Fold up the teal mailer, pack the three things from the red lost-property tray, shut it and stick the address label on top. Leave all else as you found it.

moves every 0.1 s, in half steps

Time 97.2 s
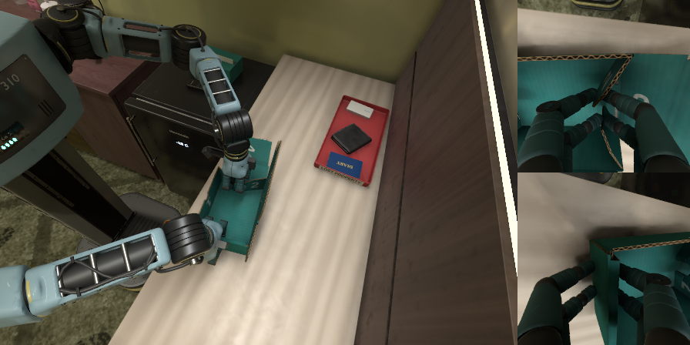C557 R480659301508595529525470592015t519482629i519513628m481513628r481483629e404593259 L494658342502600493528506596000t519502628i519486628m481492627r481506626e458601414

Rt500498501i500508502m500507502r500499500 Lt497487491
Rt500498500i500506501m500506501r500499500 Lt500483488i500515494
Rt500498500i500505501m500504501r500499500 Lt502481486
Rt500499500 Lt504480486
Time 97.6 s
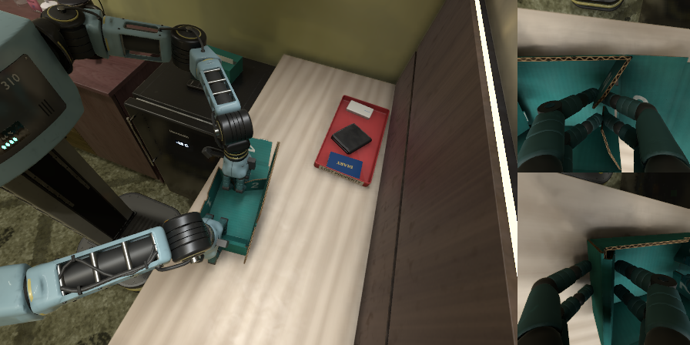C557 R480659301508595529524470592027t519478630i519521630m481521630r481479630e404593259 L494658342502600493528506596000t516501626i519487629m481492627r481506626e458601414

Ri500503501m500502501r500501500
Ri500501501
Ri500501500m500502500 Lt501497499
Rt500500501r500501499 Lt501495499
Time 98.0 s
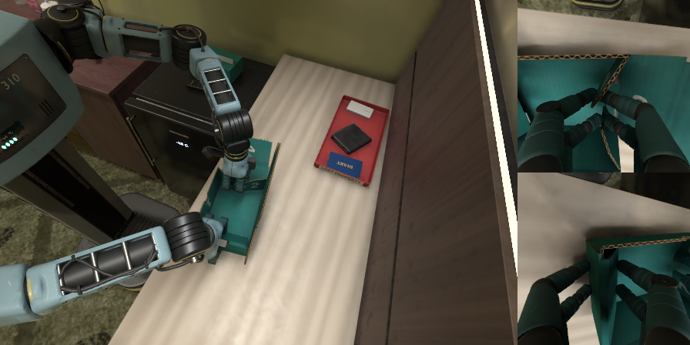C557 R480659301508595529524470592031t519476630i519524631m481524631r481476631e404593259 L494658342502600493528506596000t518500626i519485629m481492627r481506626e458601414

Ri500501500m500501500 Lt502493498
Rr500501500 Lt502488495
R499500502499500502500t500503499i500497499m500497499r500504499 Lt503485492
R500502500493498503500t500511496i500484495m500484495r500517495 Lt503482489
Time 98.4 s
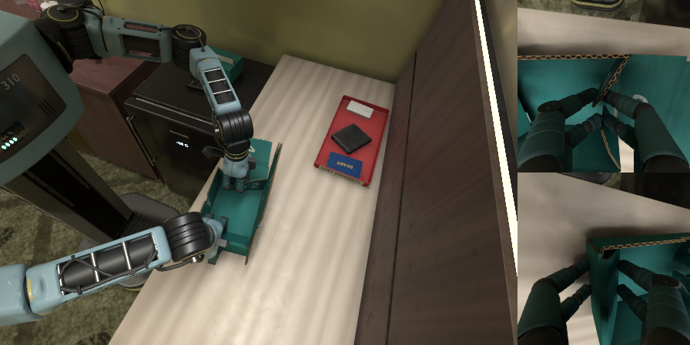C557 R480659301508595529524470592033t519476631i519525631m481525631r481476631e404593259 L494658342502600493528506596000t518501628i519486629m481492627r481506626e458601414

R504504498487498505500t500521492i500471488m500470488r500531487 L495504497
R503504500479498505500t500526488i500465482m500464482r500538479 L496504495
R500504503475500507500t500521490i500475486m500474486r500533481 L497504493
R499504504474500506500t500520491i500479489m500478488r500531482e520482541
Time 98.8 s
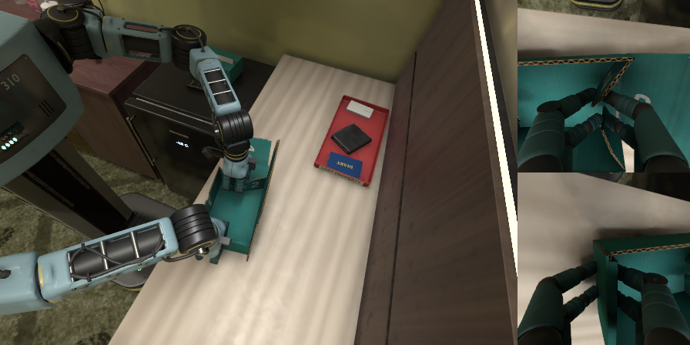C557 R480660300505598521524479595004t519487627i519507625m481508626r481488627e407592264 L494658341502600494528506596000t519500628i519485630m481492627r481507626e458601414

R498506503475500507500 Le501502488
R498504503479500505500
R496506502484500506500r500531481
R496504499488500503500 L496502495
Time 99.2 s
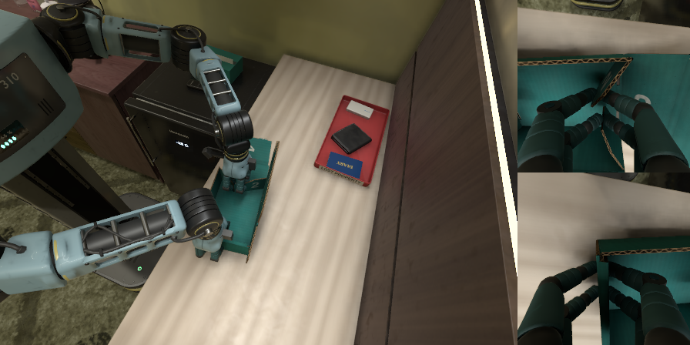C557 R480661300502600507525493597003t519487628i519507626m481508626r481488628e409590269 L494658341502600493528506596000t519500628i519485630m481492627r481507626e458601413

R497506498490500503500
hold
R495508497496498502500
hold
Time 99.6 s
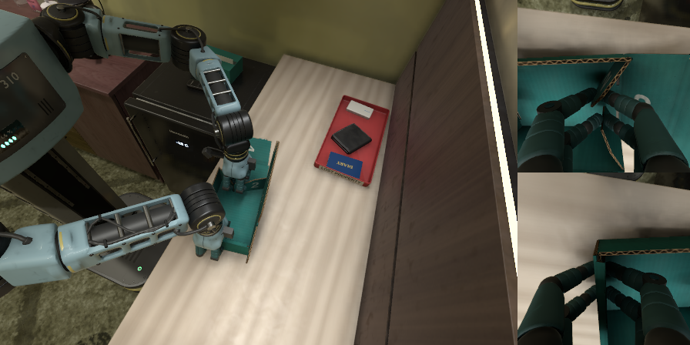C557 R480661300500600501525498597003t519488628i519507626m481508626r481489629e410590271 L494658341502600493528506596000t519500628i519485630m481492627r481507626e458601413

Rt500519490i500480489m500479489r500531479
hold
hold
Rt500510495i500490495m500489495r500517491
Rt500499500i500499500m500500499r500499500
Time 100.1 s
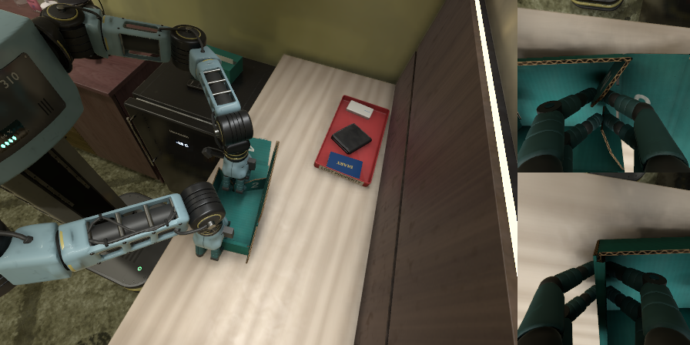C557 R480661300500600501525499597003t519488628i519507626m481508626r481489629e410590271 L494658341502600493528506596000t519500628i519485630m481492627r481507626e458601413

Rt500498500i500502500m500502500r500498500
Rt500496500i500504500m500504500r500496500
Rt500490501i500513503m500512503r500489501
Rt500487502i500518504m500517504r500486502
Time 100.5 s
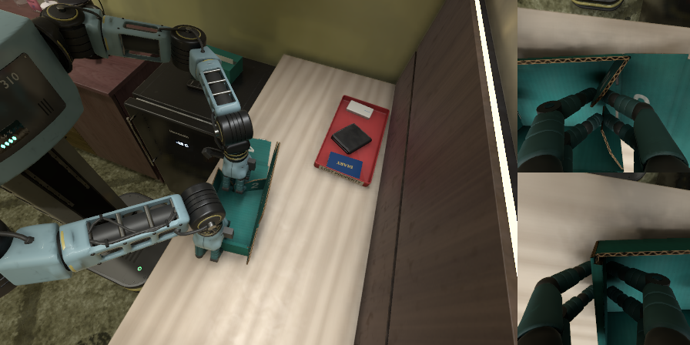C557 R480661300500600501525499597013t519482629i519512627m481513627r481483629e410590271 L494658341502600493528506596000t519499628i519484630m481492627r481506626e458601413

Rt500488502i500520504m500520504r500486501
Rt500495501i500511502m500517503r500493501
R498500499t500499501i500504502m500513502r500498501
Ri500500501
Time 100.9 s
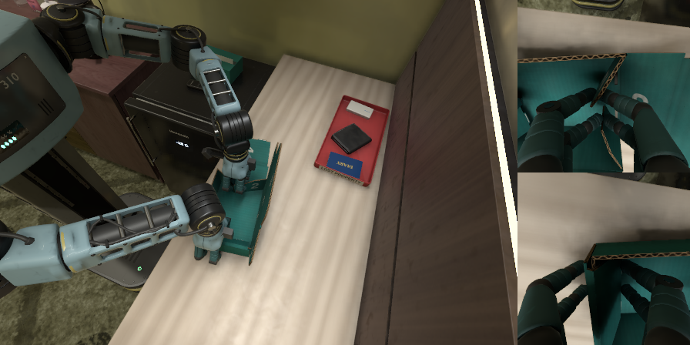C557 R480662299500600501525499597040t518472631i519528630m481533631r481472631e410590271 L494658341502600493528506596000t519499628i519484630m481492627r481506626e458601413

Rm500497500
Rm500493499
hold
hold
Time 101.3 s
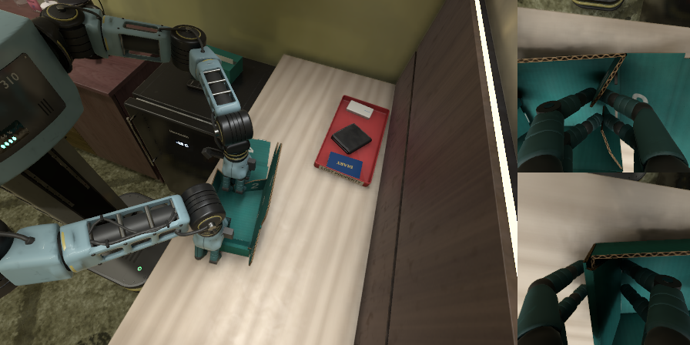C557 R480662300499600501525499597039t518472631i519528631m481530631r481472631e410590272 L494658341502600493528506596000t519499628i519484630m481492627r481506626e458601413

Rm500498500
hold
Rm500498501
hold
R498500496m500498500
Rm500498500
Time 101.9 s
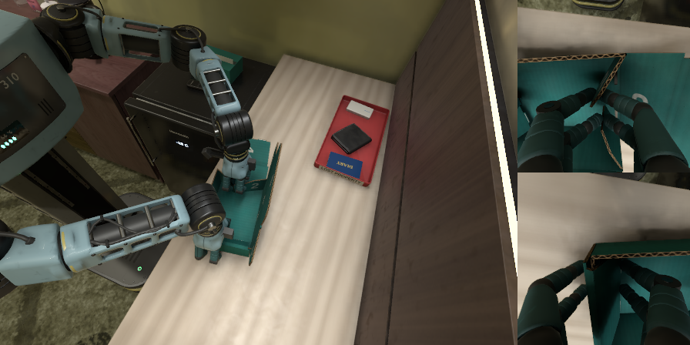C557 R480662300500600501525499597039t518472631i519528631m481529632r481472631e410590272 L494658341502600493528506596000t519499628i519484630m481492627r481506626e458601413

hold
Rm500498500
hold
R497500498m500497499
R497498498t500506500i500494500m500498499r500506500
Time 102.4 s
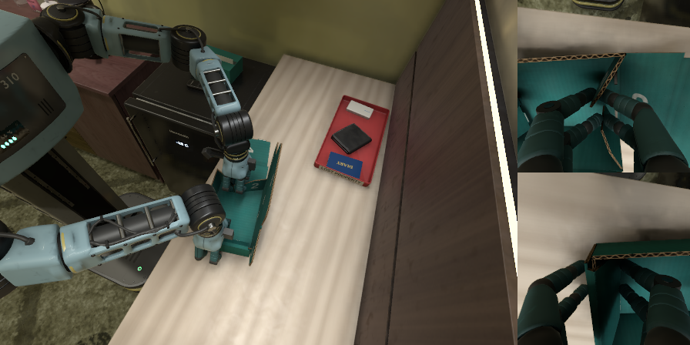C557 R480662299500600501525499597039t518473631i519528631m481528631r481472631e410590271 L494658341502600493528506596000t519499628i519484630m481492627r481506626e458601413

R498482499t500512500i500488500r500512500
R498462499t500502499i500496499m500495499r500504499
R498444499t500507497i500485495m500482495r500514495e497468498
R498438499t500514493i500473487m500469488r500525488
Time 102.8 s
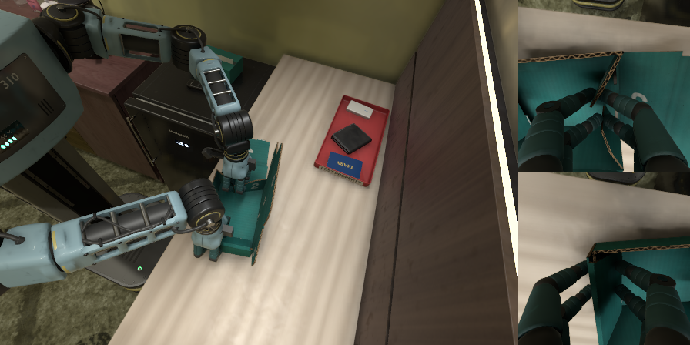C557 R480655299500600501525499597022t518481630i519518630m481520629r481483629e410588271 L494658341502600493528506596000t519498627i519484630m481492627r481506626e458601413

R497440500498502499500t500522490i500465480m500463481r500533481
R498444499i500475486m500472485r500527484
R503454500t500517492i500477487m500474485r500526485
R508466496t500516494i500478488m500474486r500524487
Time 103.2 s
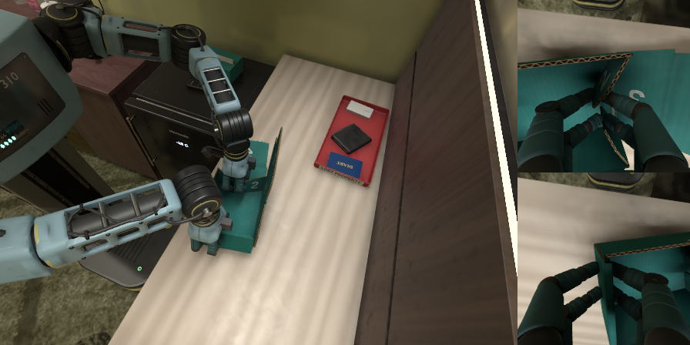C557 R480647299500600500525500597003t518489626i519509626m481511627r481492626e410583270 L494657341502600492528507596000t519498628i519484629m481492627r481507626e458600413

R508480496500500500500t500515494m500473485r500522488
R505486496t500513495i500478488m500473485r500519490
Rt500510496i500480490m500476487r500516492
Rt500508497i500484492m500479489r500512494
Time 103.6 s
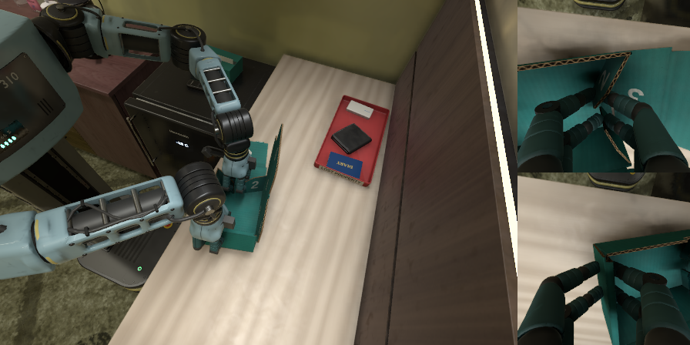C557 R481645299500600499525501597004t518489627i519510628m481513629r481493627e410582272 L494657341502600492528507596000t519498628i519484629m481492627r481507626e458600413

Rt500506498i500487494m500482491r500509496
Rt500508497i500485492m500480489r500511494
R503498495500498500500t500515493i500475485m500470481r500522487
R509500494500494500500t500516491i500474483m500468479r500523485
R513502495501492498500i500474483
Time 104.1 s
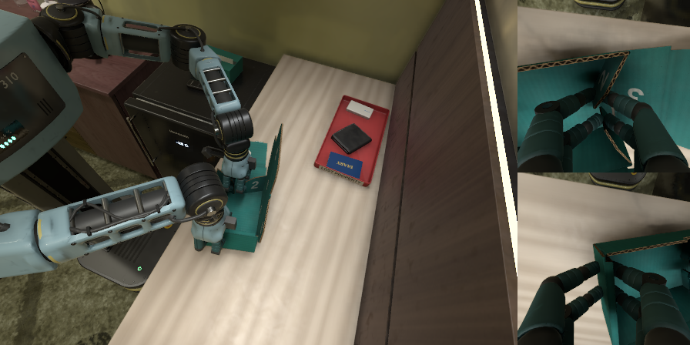C557 R482645299500600499523501597003t518490627i519509628m481512629r481493627e411582273 L494657340502600492528507596000t519498628i519484629m481492627r481507626e458600413

R513502495501492498500
R513504495501492498500i500474483
R513504495500492500500
R510508497
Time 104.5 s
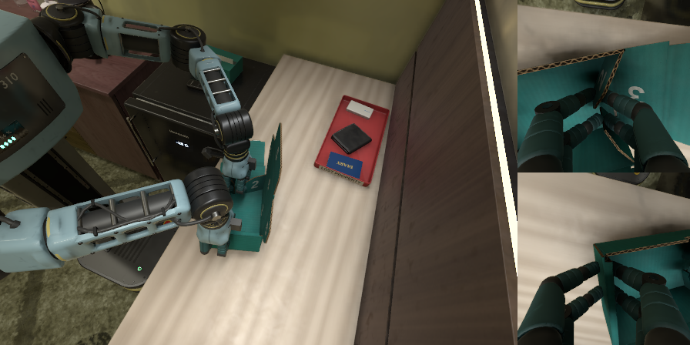C557 R485646298500600500517500599003t518490627i519509628m481512629r481493627e412584275 L494657340502600492527507596000t519498627i519484629m481492627r481507626e458600413

R506510499
R500514500
R499516502
R499518502
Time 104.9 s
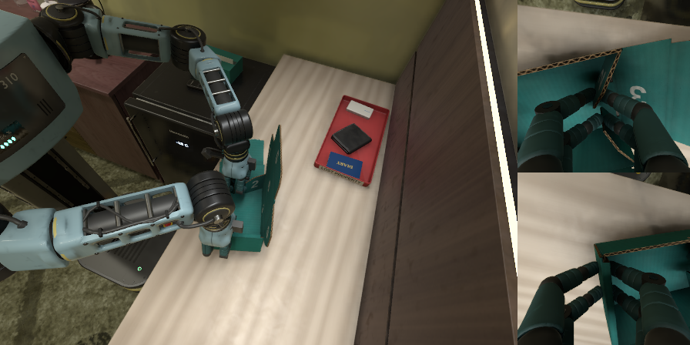C557 R485648297500600500517500599003t518489627i519508628m481512629r481493627e412586276 L494657340503600492527507596000t519498627i519484629m481492627r481507626e458601413

R499518502
R499518502
R499516502i500476485m500469479r500523486
hold
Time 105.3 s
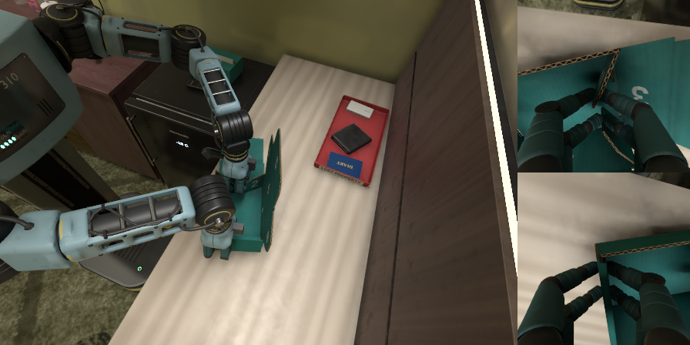C557 R486652297500600500517500599003t518488627i519507627m481511628r481493627e412587277 L494658340502600493528506596000t520498627i519484629m481492627r481506626e458601413

hold
R496492502
R496482502
R498478503
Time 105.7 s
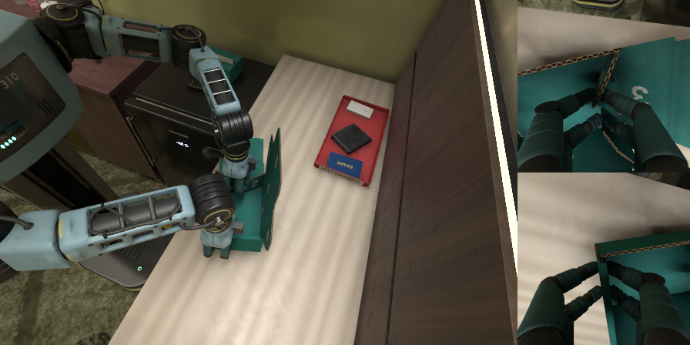C557 R486651298500600500516500599003t518488627i519507628m481511628r481493627e412587277 L494658341502600493528506596000t520498627i519484629m481492627r481506626e458601413

R499480504
R499486502
hold
hold
hold
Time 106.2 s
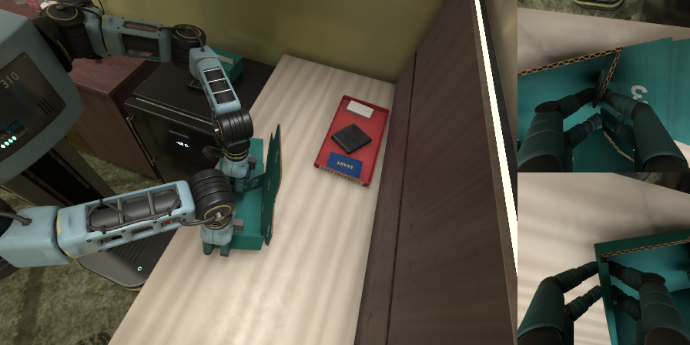C557 R486649298500600499516501599003t518488627i519508628m481512628r481493627e412586277 L494657341502600493528507596000t520498627i519484629m481492627r481506626e458601413

R491502499 L497512498
R486508500501504498500 L498512496504502501500
R482514502e494496481 L498514496506504499500
R480516500 L501514496507504500500
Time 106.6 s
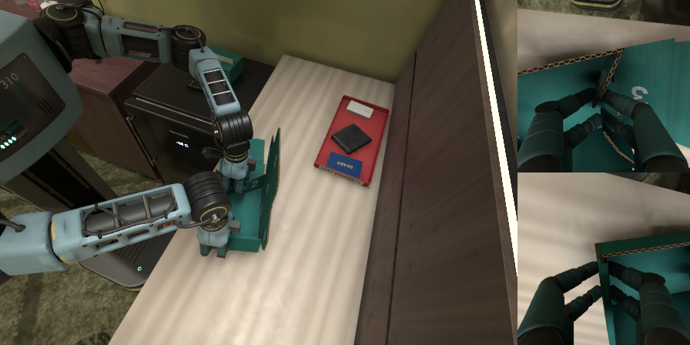C557 R484650298501600499518501598003t518488627i519508628m481511628r481492628e411586275 L494658340502600494529506595000t520498627i519484629m481492627r481506626e458601412

R480516503502504501500t501517492i500477486m500469479 L501516496507504500500
R480514503r500525484
R482516504 L501516498506502499500
R483516503500502500500 L501516498
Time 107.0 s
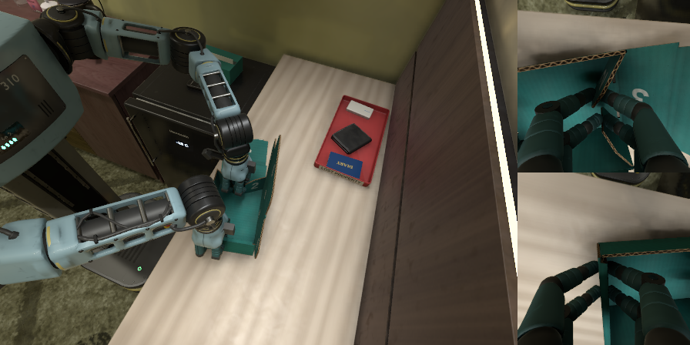C557 R481654298501600500520500598003t519489628i519508628m481509628r481490628e410586271 L494658340502600497532502595000t520498627i519484629m481492627r481506626e458601410

R482516502500502500500m500472480r500527483 L501516498503502500500
R480514503500502500500 L503516500503500500500
R486510502 L503516500503500500500
Rr500529481
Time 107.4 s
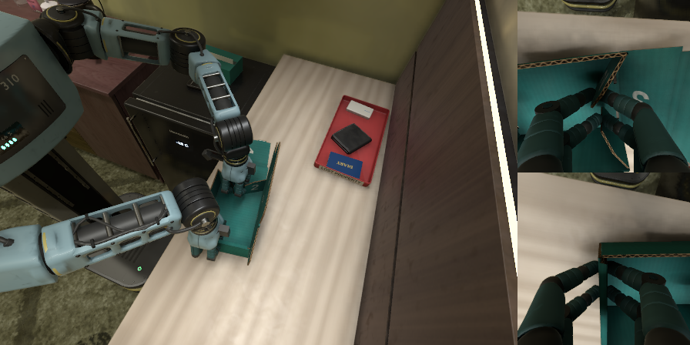C557 R478656298501600499522500598003t519489628i519508628m481508628r481490628e409586269 L494659340502600498534502594000t520498627i519484629m481491627r481505626e458601410

hold
hold
R498502503t500512494i500482489m500479486r500523487
Rt500504498i500493497m500492496r500508496
Rt500499500i500501500m500501500r500499500
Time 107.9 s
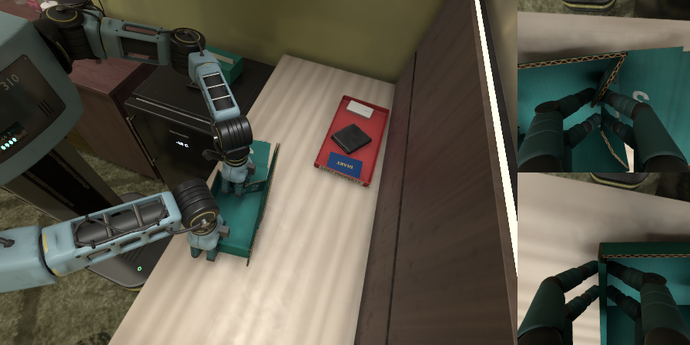C557 R478656298501600500522500598004t519489628i519509628m481509628r481489629e409586269 L494659340502600498534501594000t520498627i519484629m481491627r481505625e458601409

Rt500497500i500503500m500503500r500497500
Rt500496500i500505500m500505500r500496500
Rt500487502i500516502m500515502r500487501
Rt500484502i500518502m500518502r500485501
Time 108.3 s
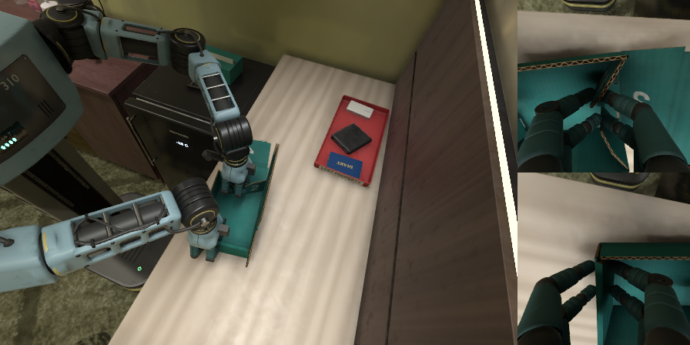C557 R478656299501600500521500598023t519479629i519519629m481518629r481480630e409586269 L494659339503600498534501594000t519498627i519483630m481491627r481505625e458601409

Rt500489502i500519502m500519502r500488501
Rt500496501i500514501m500515501r500495501
Ri500510501m500507501
Ri500502501m500498501
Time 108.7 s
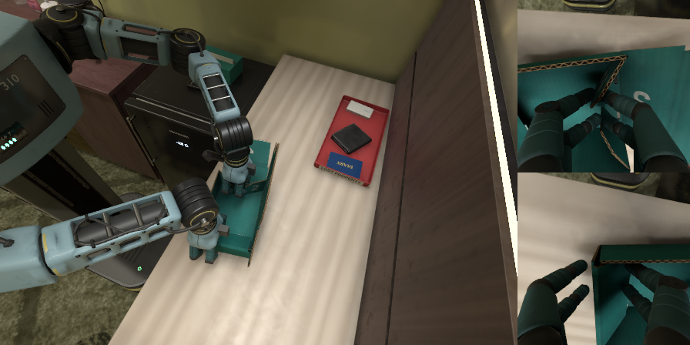C557 R478656298501600500521500598047t519472631i519535631m481534631r481472631e409586268 L494659339503600498534501594000t519498627i519483630m481491627r481505625e458601409

Ri500495500m500494500
Ri500493500m500493500
Ri500494500m500494500
Ri500495500m500494500
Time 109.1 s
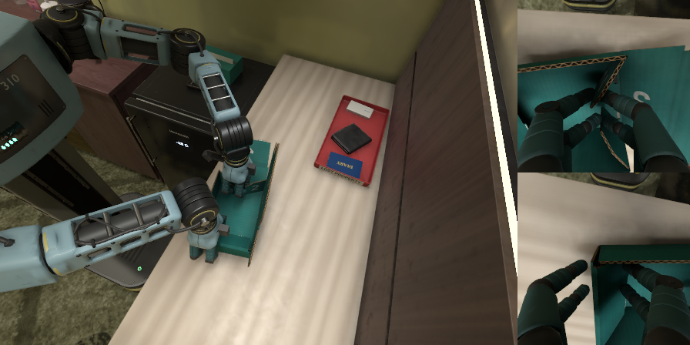C557 R478656299501600500521500598042t519472631i519531631m481530631r481472631e409586269 L494659339503600497534501594000t519498627i519483630m481491627r481505625e458601409

Rm500494499
Ri500496499m500494499
hold
Ri500496499
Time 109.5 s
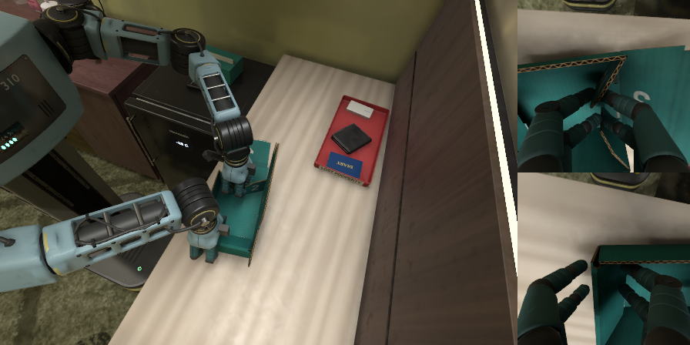C557 R478656299501600500521500598040t519472631i519529631m481528631r481472631e409586269 L494659339503600497534502594000t519498627i519483630m481491627r481505625e458601409

Ri500496500m500495499
R500496497t500505500i500499500m500497499r500505500
R500478497t500502500i500496500m500495499r500503500
R501458498t500505499i500491498m500490498r500508498
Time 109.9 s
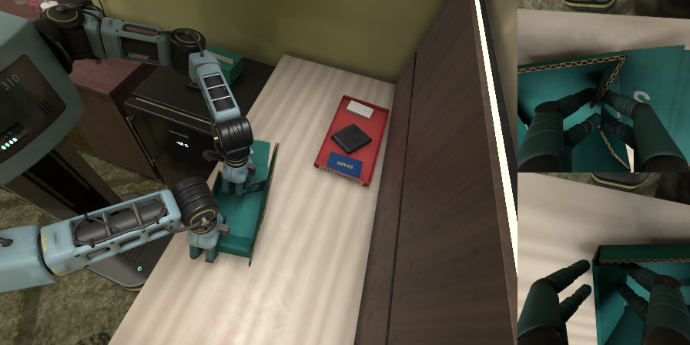C557 R478654298501600500521500598036t519475631i519527631m481527631r481475631e409586268 L494659339503600497534501594000t519498627i519483630m481491627r481505625e458601409

R504446498t500505499i500490498m500489498r500508498
R510448497i500491498
R520460492t500504500i500493499m500493499r500507499
R527472490t500505499i500493499m500493499r500507499
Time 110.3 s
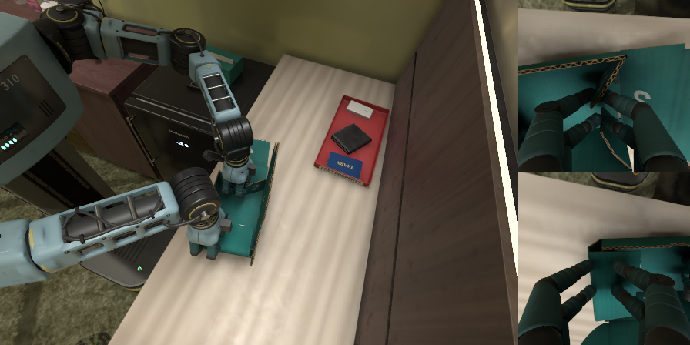C557 R480647298501600500521500598022t519480630i519518629m481517629r481482629e409583269 L494659339503600498534501594000t519498627i519483630m481491627r481505625e458601409

R521486491t500506499i500493499m500493499r500508499
Rt500506499i500492498m500492498r500508498
Rt500500501i500500501m500499501r500500501
Rt500508498i500488496m500488496r500511496
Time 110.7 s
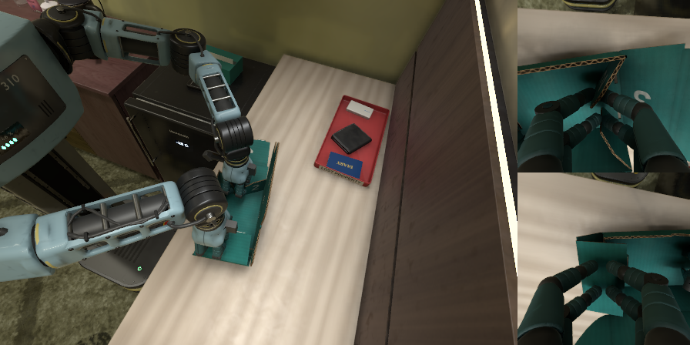C557 R483645296501600500521500598010t519485630i519511628m481510628r481489628e410583272 L494659339503600498534501594000t519498627i519483630m481491627r481505625e458601409

Rt500497502i500506503m500507503r500493503
Ri500507503
hold
R500500503
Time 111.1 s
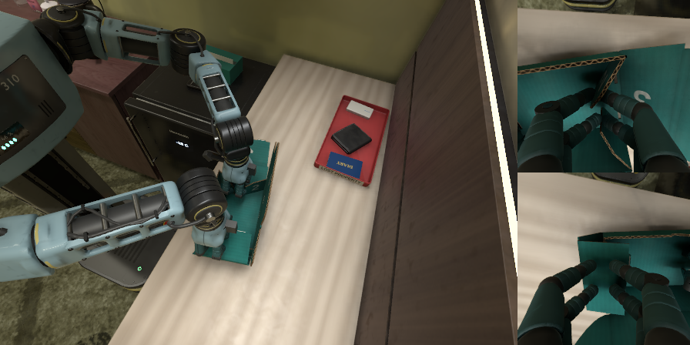C557 R483645296501600500521500598016t519483631i519515631m481516631r481484631e410583272 L494659339503600498534501594000t519498627i519483630m481491627r481505625e458601409

Ri500504501
R500500503
Rm500501500
hold
hold
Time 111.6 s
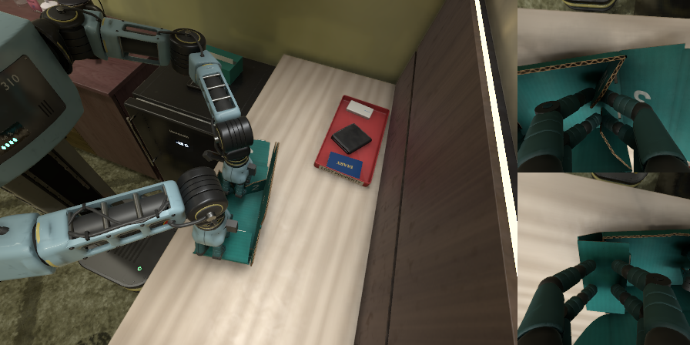C557 R483645297501600500521500598019t519483631i519518631m481517631r481483631e410583272 L494659339503600498534501594000t519498627i519483630m481491627r481505625e458601409

R502500494500498490500t500488500i500513500m500512500r500488500
R502500487499496477500i500515500e478484452
R502498480500496463500i500515499e465476428
R501498478501498457500i500505500
